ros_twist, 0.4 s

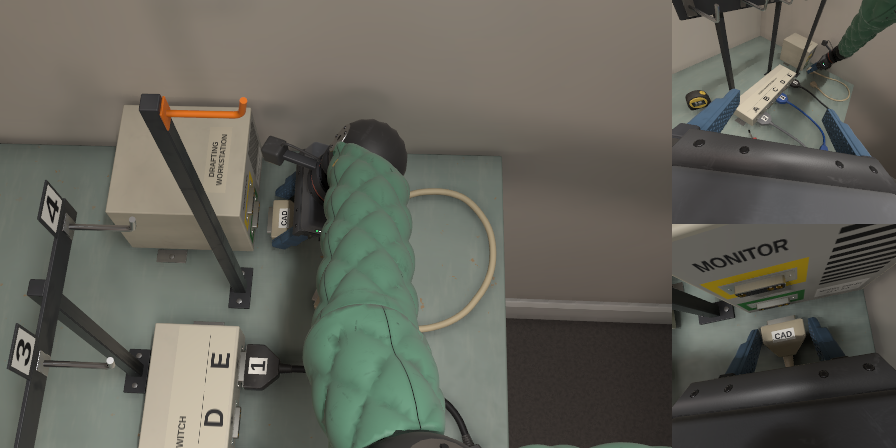R 731 -629 780, 55 -2 -84, -4 -100 0, 62. L 689 -20 1068, 34 -86 -38, -93 -37 1, 110. Camera 612 -192 1807, 5 -38 -92, -100 0 -5

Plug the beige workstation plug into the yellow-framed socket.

right_twist: {linear: {x: 0.000, y: 0.001, z: 0.000}, angular: {x: 0.00, y: 0.01, z: 0.00}}
right_gripper: {position: 0.044}
left_twist: {linear: {x: 0.000, y: 0.000, z: 0.000}, angular: {x: 0.00, y: 0.00, z: 0.00}}
left_gripper: {position: 0.110}
